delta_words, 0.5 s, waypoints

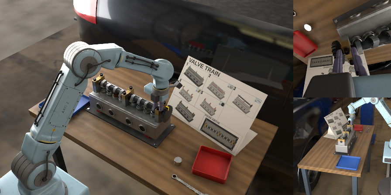R 55 838 935, 0 100 0, -71 0 71, 21. Base. Camera 1030, 0 64 77, 100 0 0

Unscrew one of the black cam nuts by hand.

R left 4 away 2 cw 14 B500500500
